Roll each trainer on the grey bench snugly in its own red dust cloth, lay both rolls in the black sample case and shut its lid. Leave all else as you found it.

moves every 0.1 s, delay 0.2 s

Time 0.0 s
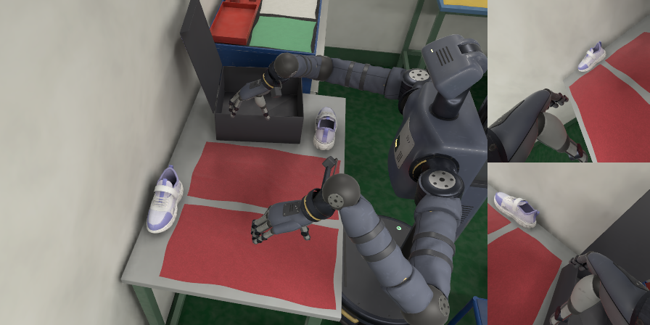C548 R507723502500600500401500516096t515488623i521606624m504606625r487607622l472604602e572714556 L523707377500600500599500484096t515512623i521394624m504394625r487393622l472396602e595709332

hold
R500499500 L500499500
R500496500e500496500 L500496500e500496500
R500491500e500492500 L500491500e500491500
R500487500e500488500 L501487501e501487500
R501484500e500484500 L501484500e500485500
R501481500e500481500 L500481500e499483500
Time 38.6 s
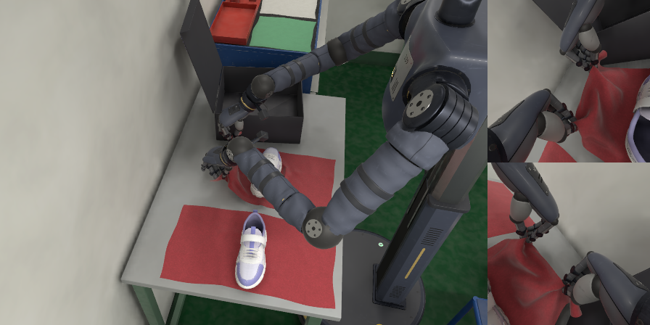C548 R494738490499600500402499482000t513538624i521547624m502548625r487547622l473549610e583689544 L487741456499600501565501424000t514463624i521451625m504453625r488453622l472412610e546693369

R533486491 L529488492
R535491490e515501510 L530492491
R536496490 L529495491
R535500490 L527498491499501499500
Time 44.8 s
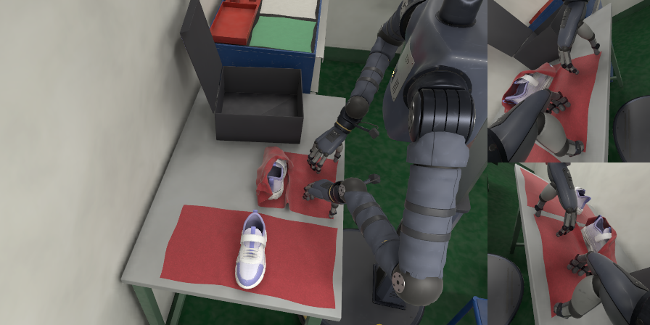C548 R573761481499600500418499443070t515504625i521589625m504589625r487590621l472591608e629685562 L564762438499600501548501412070t515497624i521411625m504412625r487410621l472409609e588694339

R498502500t500505500i500494500m500495500r500495500l500495500 L499503501i500504500m500505500r500505500l500504500
R498502499i500494500m500495500r500495500l500495500 L499503502i500504500m500505500r500505500l500504500
R498502499t501505500i500495500m500495500r500495500l500495500 L499503502t500495500i500505500m500505500r500505500l500504500
R498502499t501505500i500496500m500495500r500495500l500495500 L499503501t500494500i500505500m500505500r500505500l500504500
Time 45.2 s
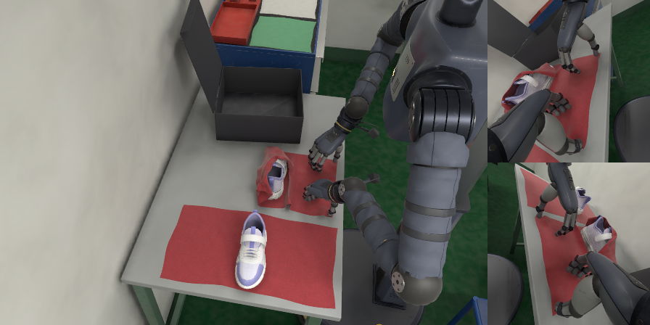C548 R573762480500600500418499443060t514507624i521580625m504584625r487583621l472582609e629685561 L564762439499600501548501412060t515492624i521418626m504417625r488418621l473416609e588695340

R498502500t501506500i500496500m500495500r500495500l500495500 L499503501500500500500i500505500m500505500r500505500l500504500
R498502500i500496500m500495500r500495500l500495500 L500503501t501495500i500505500m500505500r500504500l500504500
R498502499t500506500i500496500m500496500r500495500l500495500 L500503501t501495500i500506500m500505500r500505500l500504500
R498502499499500501500t500506500i500496500m500496500r500495500l500495500 L499503501t501494500m500505500r500504500l500504500
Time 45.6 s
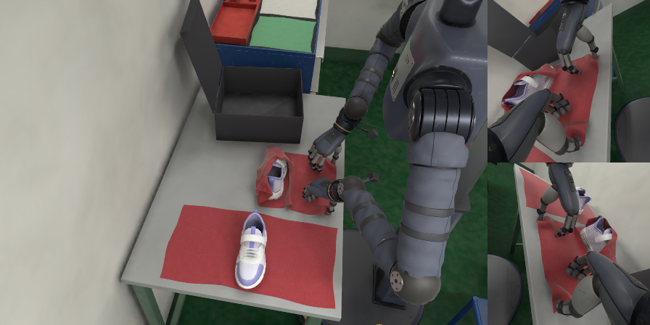C548 R572762480500600500418499443051t515511624i521575625m504578625r487577622l472576609e628686561 L564761440499600501547501412051t514489624i521422626m504423625r488424621l472421609e588695341

R498502499t500506500i500496500m500496500r500495500l500495500 L499503501t501494500i500506500m500505500r500504500l500504500
Rt501506500i500496500m500496500r500495500l501495500 L499503501t500495500i500506500m500505500r500504500l500504500
R498502499t501506500i500496500m500496500r500495500l501495500 L499503502t500495500i500506500m500505500r500504500l500505500
R498502499t501506500i500496500m500496500r500495500l500495500 L499503501501500500500t500495500i500506500m500505500r500504500l500505500
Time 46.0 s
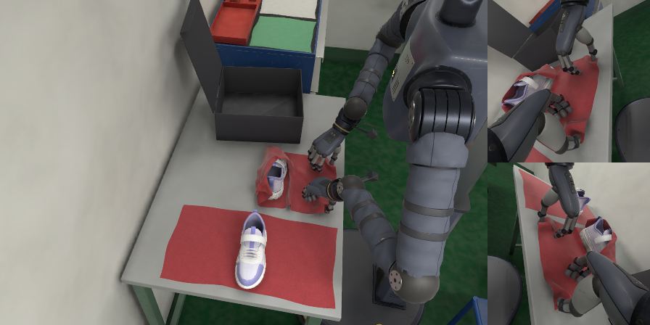C548 R571761479499600499418499443042t514515624i521570625m504573625r487570622l472569609e628686560 L563761441499600501547501412041t515484624i521428626m504430625r488429621l472427609e587696341

R497502499t501506500i500496500m500496500r500495500l500495500 L499503501t500495500i500506500m500505500r500504500l500505500
R498503499i500496500m500496500r500495500l500495500 L499503501t500495500i500506500m500505500r500504500l500505500
R498503499t500505500i500496500m500496500r500495500l500495500 L499504502t500494500i500506499m500505500r500504500l500506500
R498503499t500506500i500496500m500496500r500495500l500495500 L499504502t501494500i500507499m500505500r500504500l500506500
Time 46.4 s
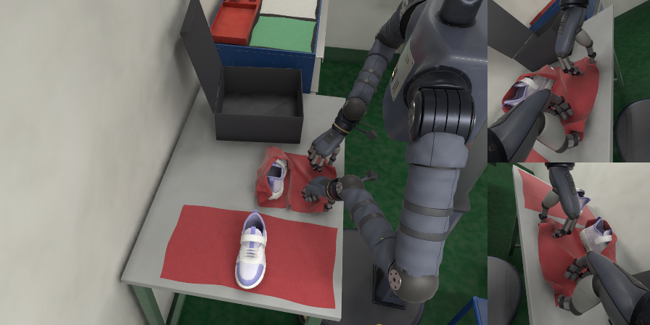C548 R570761478499600499418499443032t515519624i521565625m504568625r487564622l472563609e627687560 L563761441499600502547502412031t514482624i521435626m504436625r488434621l472433609e587696342

R497503499499500501500i500496500m500496500r500495500l500495500 L499504502t501493500i500506500m500505500r500504500l500506500
R497503499499500502500t501506500i500496500m500496500r500495500l500495500 L498504503501500501500t501492500m500505500r500504500l500506500
R497503499t501507500i500496500m500496500r500495500l500495500 L498504502502500501500t501492500i500505500m500505500r500504500l501506500
Rt501507500i500496500m500496500r500495500l500495500 L498504502t501491500i500506500m500505500r500504500l501506500
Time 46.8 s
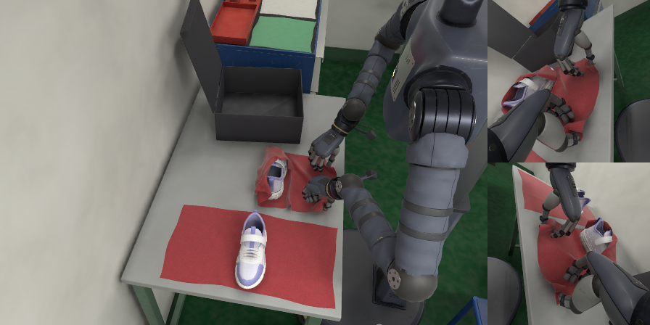C548 R570761478498600499418498443024t514522624i521560625m504563625r487557622l472556609e627687559 L563761442499600501547502412023t514480625i521442625m504442625r488440621l472441610e587697343

R498503500499500501500t501507500i500496500m499496500r500495500l500495500 Lt501491500i500506500m500505500r500504500l500506500
R497503500t501508500i500496500m499496500r500495500 L498504502501500501500t501489499i500506499m500505500r500504500l500506500
Rt501507500i500495500m500495500r500495500 Lt501489499i500506498m500505500r500504500
Rt500508500i500495500m500495500l501499500 Lt501490499m500504500r500504500
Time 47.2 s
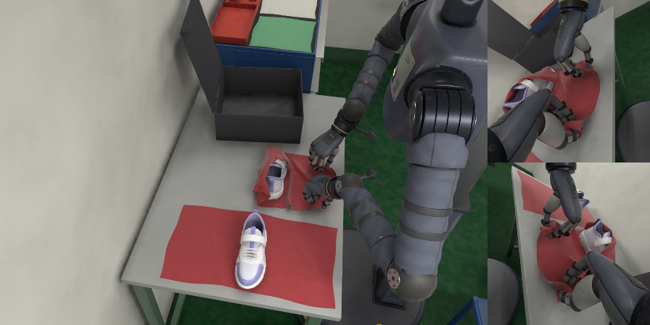C548 R569761477497600498418496443014t514528625i521555625m504558625r487551622l472550609e627688559 L562761443499600503547503412012t514475625i521448626m504449625r488445621l472448610e587697343

Rt500508500i500495500m500495500 Lt501492500r500504500
Rt500508500i500495499m500495500 Lt501493500r500505500
Rt500508499m500495500 Lt501492500r500504500
Rt501509499m500495500 Lt501490499
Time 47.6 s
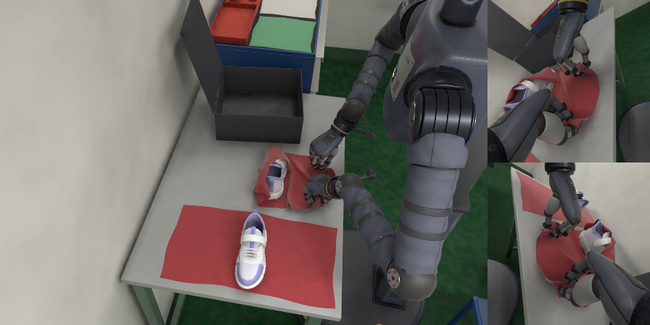C548 R569761477497600498418496443001t515535625i521550626m504552625r487547622l473549609e627688559 L562761444498600503547504412000t514467625i521453624m504453626r488450621l472451610e587697343

Ri500499500m500499500 Lt501489499
Rt502520493i499491496m501496497 Lt501488499i500498501
Rt504532485i498483492m501493495 Lt502483495i499504499m500504498
R499504500t505539479i498478489m501490494 Lt504470488i498513495m501508496
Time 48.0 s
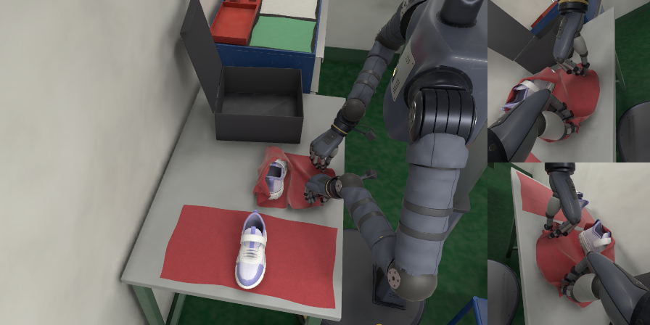C548 R569761477497600498418496443000t514537626i521550626m504549626r487547622l473549609e627688559 L562761444498600503547504412000t514464626i521451625m504452626r488453621l472451610e587697343

Rt505538480 Lt505458479i497522489m501511493
Lt506457479m501511493
hold
hold
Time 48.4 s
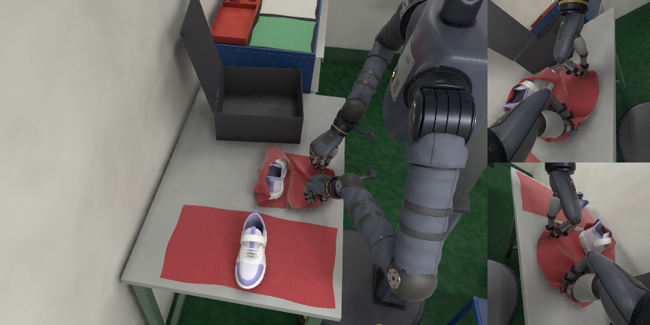C548 R569761477497600497418496443000t514540625i521550625m503548625r487547622l473549609e627688559 L562761444498600504547504412000t514461626i521450626m506452626r488453621l472451610e587697343

L499505499500499500500
hold
hold
R501499501 L501500499
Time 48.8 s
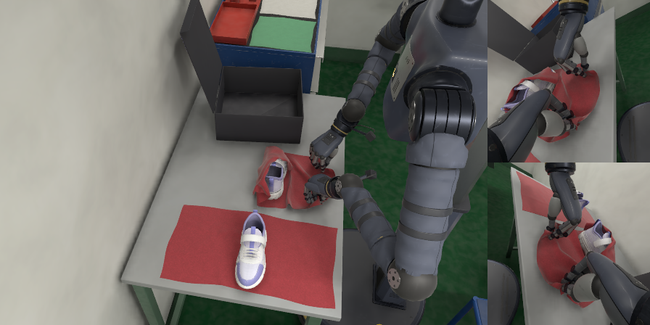C548 R569761477497600497418496443000t514540625i521550625m502548625r487547622l473549609e627688559 L562761444498600504548504412000t514460626i522449626m506451626r488453621l472451610e588697343

R503494500501500499500 L503494498499500499500
R504486499 L504485499498500499500
R503479499501500499500 L502477500498500499500
R498475501501500499500 L497472501
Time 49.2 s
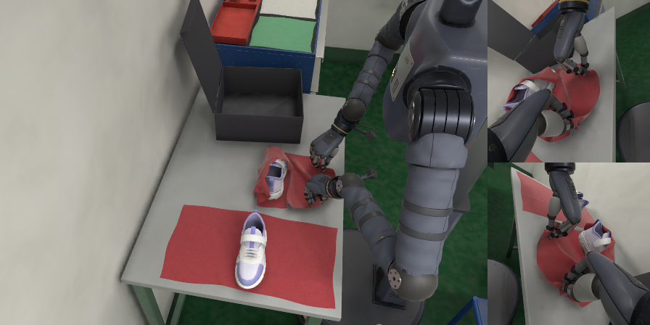C548 R570760477498600498418497443000t514540625i521550625m502548625r487547622l473549609e627687560 L563759443499600503548503412000t514460626i522449626m506451626r488453621l472451610e588697342

R493473502501500499500 L492470502499500500500
R491476502 L490472503
R492481501500500499500 L491478502
R495489501 L495488501
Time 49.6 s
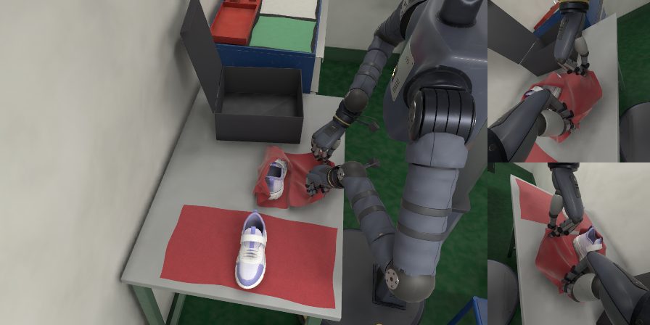C548 R568749477499600499418499443000t514541624i521550626m502548625r487547622l473549609e625685562 L561747444499600501548501412000t514460626i522449626m506450626r488453621l472451610e584696342

hold
hold
R500500500
R500500500 L500500500
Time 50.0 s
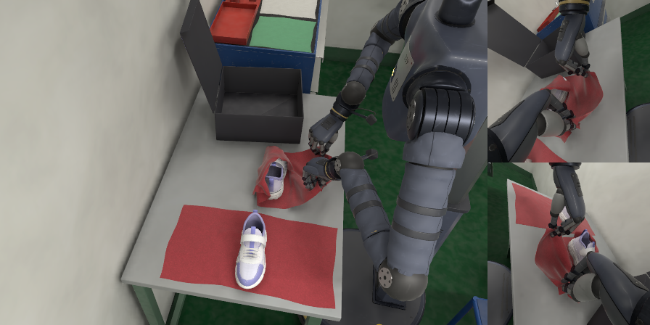C548 R567745478499600499418499443000t514541624i521551626m502548625r487547622l473549609e623684563 L559743444499600501548501412000t514460626i522449626m506450626r488453621l472451610e583696343

hold
L500500500
L499500501
hold
L500500500
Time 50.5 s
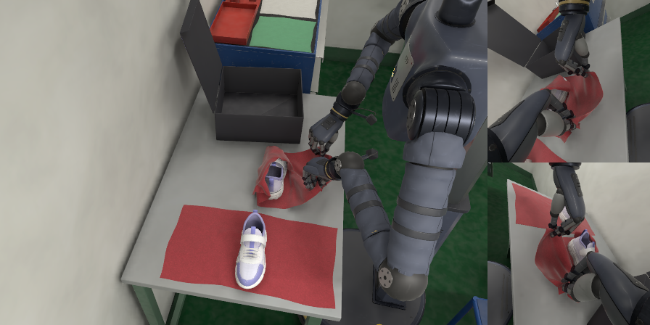C548 R567745478499600499418499443000t514541624i521551626m502548625r487547622l473549609e623684563 L559743444499600501548501412000t514460626i522449626m506450626r488453621l472451610e582696343

hold
hold
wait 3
R495495501 L494494502
R488489503e488496504 L487488503
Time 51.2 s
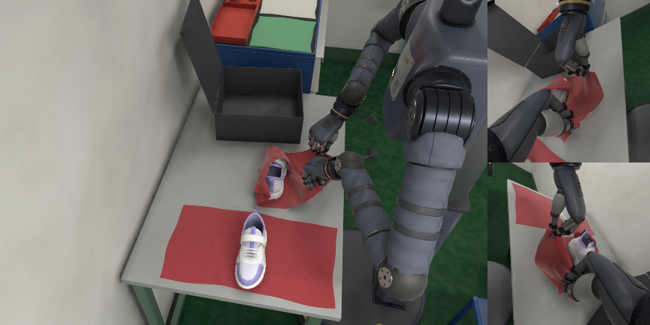C548 R567745478499600499418499443000t513541624i521551626m502548625r487547622l473549609e623684563 L559743444499600501548501412000t514460626i522449626m506450626r488453621l472451610e582696343

R482484504e484494505 L480482504
R478482505e482494504 L475480505
R474481505 L472480506
R472483505 L470481506
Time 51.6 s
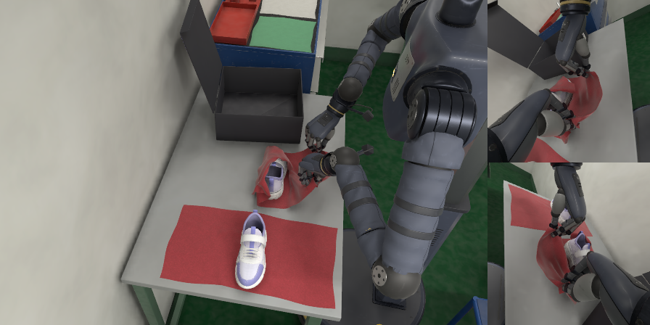C548 R561740479499600500418499443000t513541624i521551626m502548625r487547622l473549609e618682565 L553737446499600501548501412000t514460626i522449626m506450626r488453621l472451610e576696345

R471486505 L467484506
R469490505 L465489505
R467494504 L464493505e474493508
R467497504 L465496505e476493508
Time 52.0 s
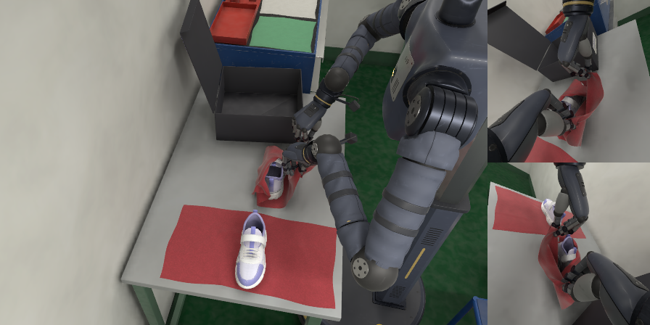C548 R549733481499600499418499443000t513541624i521551626m502548625r487547622l473549609e609680565 L540730448499600501548501412000t514460626i522449626m506450626r488453621l472451610e565695349

R468501505 L467500505e481495508
R469505504 L470503504e486497508
R472509504 L474507503500500500500e490498507
R475513504 L479509502e493499506
